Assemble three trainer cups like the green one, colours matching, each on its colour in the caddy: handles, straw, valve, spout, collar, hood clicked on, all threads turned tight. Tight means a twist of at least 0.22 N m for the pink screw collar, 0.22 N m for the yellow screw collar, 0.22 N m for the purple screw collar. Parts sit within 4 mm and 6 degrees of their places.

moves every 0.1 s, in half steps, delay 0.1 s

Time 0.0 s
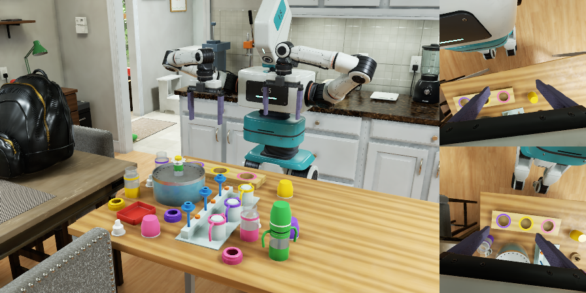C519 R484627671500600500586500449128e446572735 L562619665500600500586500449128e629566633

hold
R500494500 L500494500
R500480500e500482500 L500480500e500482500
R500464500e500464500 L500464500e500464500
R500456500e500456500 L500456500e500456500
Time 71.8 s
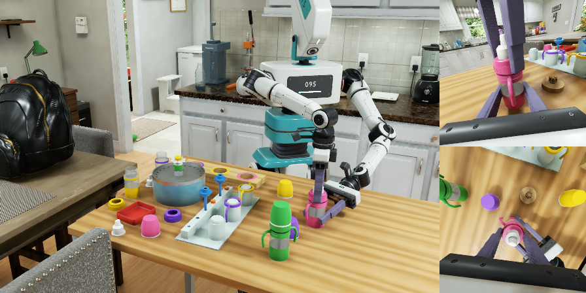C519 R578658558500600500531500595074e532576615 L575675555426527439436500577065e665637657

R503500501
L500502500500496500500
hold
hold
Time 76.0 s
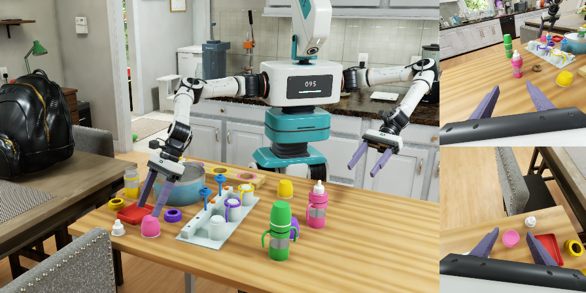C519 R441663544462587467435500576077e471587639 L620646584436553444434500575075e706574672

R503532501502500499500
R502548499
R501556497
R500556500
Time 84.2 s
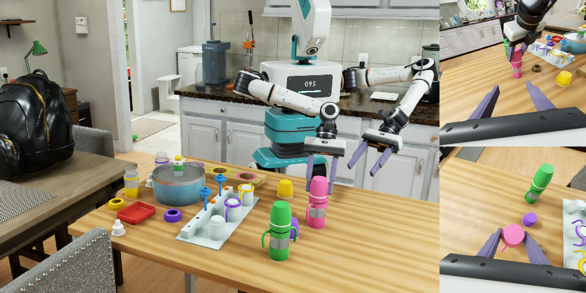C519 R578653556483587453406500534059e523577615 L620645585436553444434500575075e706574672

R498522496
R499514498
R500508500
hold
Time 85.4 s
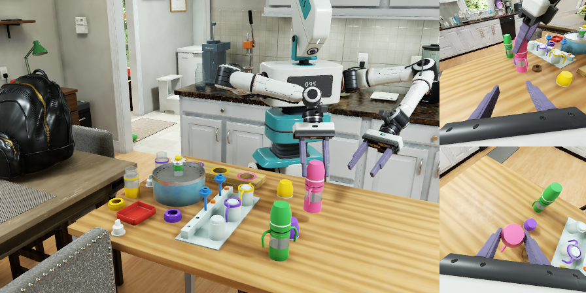C519 R575640563504587450400500493059e506571620 L620646584436553444434500575075e706574672

R468474571500432500500e393510556
R466480576500432500500e398522563
R465484579503432501500e408528565
R463486580503432501500e419530567
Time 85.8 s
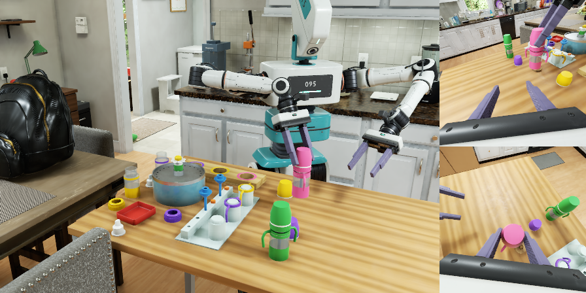C519 R568635579528586458417500444059e482573632 L620646584436553444434500575075e706574672

R461488580503434501500
R460492583501434502500
R458494584500434500500
R455496587502432499500
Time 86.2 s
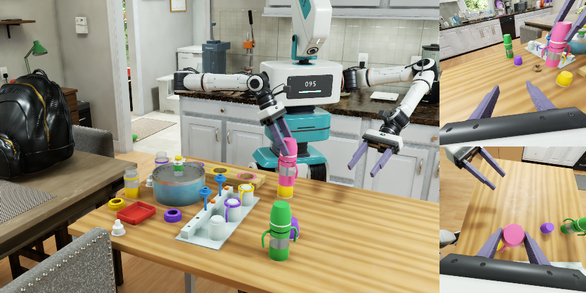C519 R559632600546586480461499408059e463582651 L620646584436553444434500575075e706574672

R452498590503430501500
R452500590503430501500
R452502590503430501500
R452504589503430501500
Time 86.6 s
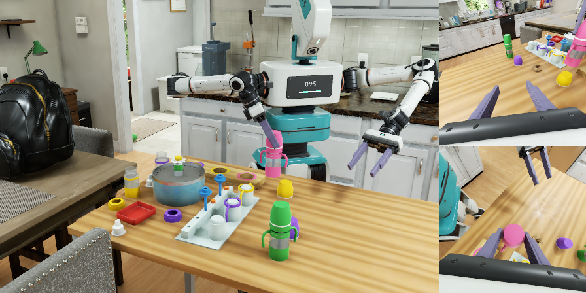C519 R548632619550587506513499401059e457588662 L620646584436553444434500575075e706574672

R450506585503430501500
R449508583503430501500
R451510580502430504500
R452514573502430504500
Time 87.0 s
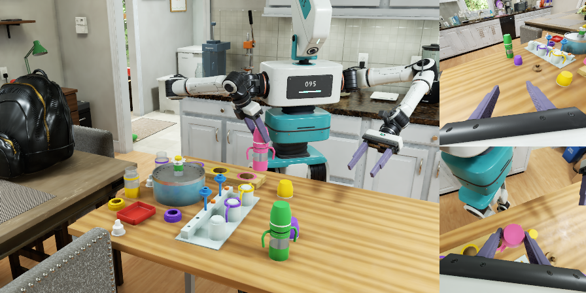C519 R538634638540587530561499421059e455590666 L620646584436553444434500575075e706574672

R455516566503432501500
R464520549503438501500
R473520535501448502500
R484516519501464502500
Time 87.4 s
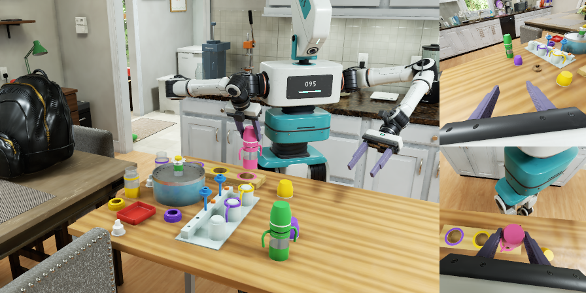C519 R530638649521587545590500457059e456590664 L620646584436553444434500575075e706574672

R492510507500478500500
R499506503500490500500
R500502500
hold
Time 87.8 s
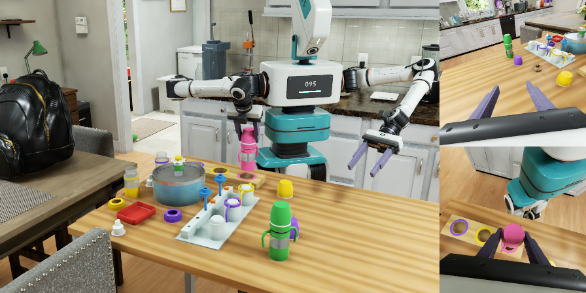C519 R529639650516587547594500466059e457590662 L620646584436553444434500575075e706574672

hold
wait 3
R495504489
R493512477502500499500
R494526479
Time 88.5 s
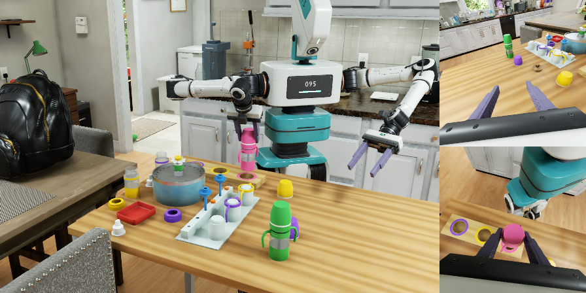C519 R528640648517587547594500466059e457590661 L620646584436553444434500575075e706574672

R495536489
R498532496
R500520500
R500510500
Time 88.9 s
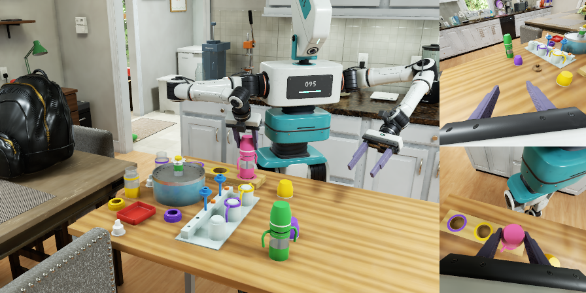C519 R527646646517586548594500466059e457591661 L620646584436553444434500575075e706574672

hold
hold
hold
R500506500
R500516500
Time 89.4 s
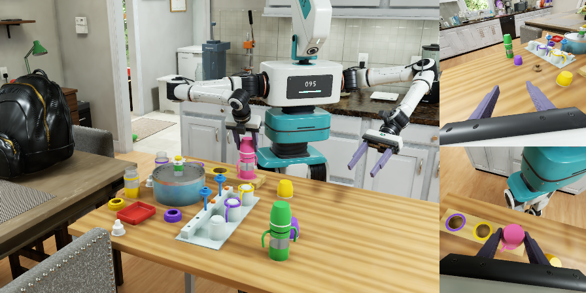C519 R527648646517587547594500466059e457591661 L620646584436553444434500575075e706574672

R500518500
R500514500
R500508500
hold
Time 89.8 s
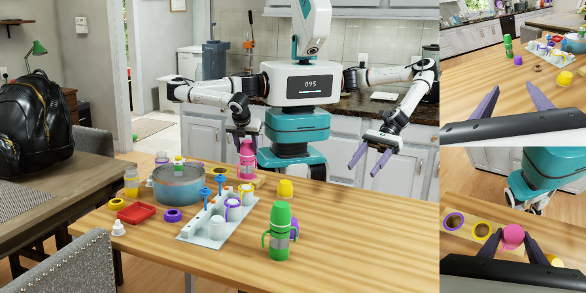C519 R527651646517586547594500466059e457591661 L620646584436553444434500575075e706574672

hold
R500502500499500498516
hold
hold
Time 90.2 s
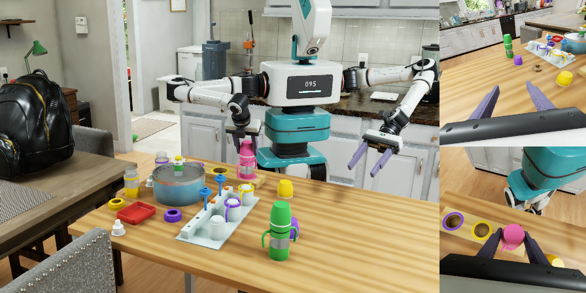C519 R527651646517586547594500466059e457591661 L620646584436553444434500575075e706574672

hold
hold
hold
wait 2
R500484500501500502500
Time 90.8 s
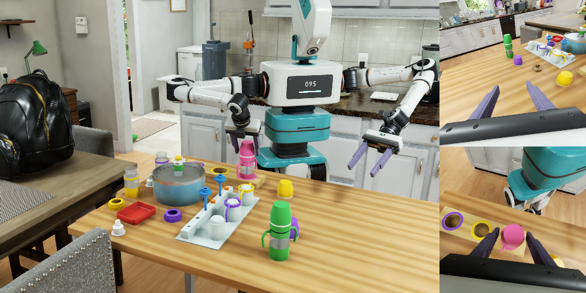C519 R527652646517586547594500466075e457591661 L620646584436553444434500575075e706574672

R500466500
R500450500
R502438499
R506440493
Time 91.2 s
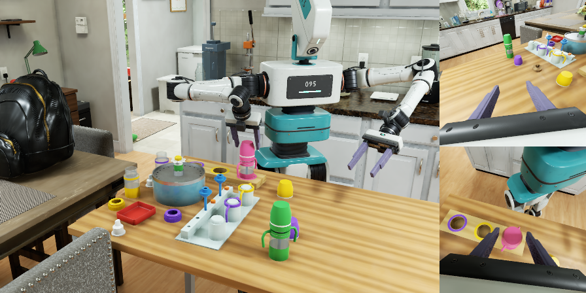C519 R527643646517587547594500466075e457591661 L620646584436553444434500575075e706574672

R511450485
R523458467
R531464455e532474446
R529478460
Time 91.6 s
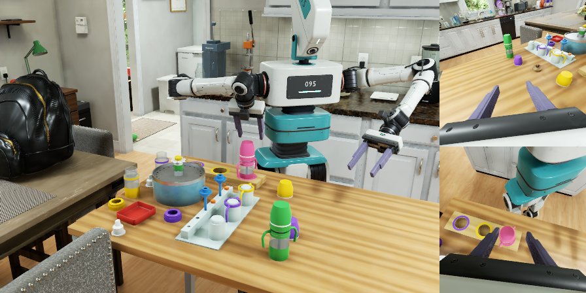C519 R532631640516586548594501466075e462586652 L620646584436553444434500575075e706574672

R520494475
R508502488
hold
R500500500
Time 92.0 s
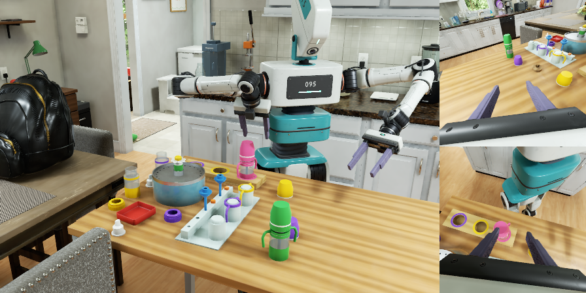C519 R534631636516586548594501466075e464585649 L620646584436553444434500575075e706574672

hold
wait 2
B495500500
B484500500
B469500500
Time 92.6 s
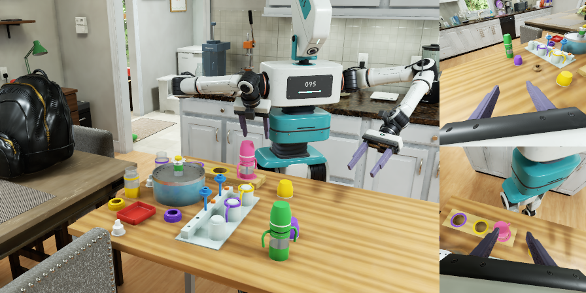C519 R534631637517586548594501466075e464585651 L620646585436553445434499575075e705574675

B455500500
B448500500
B449500500
B456500500
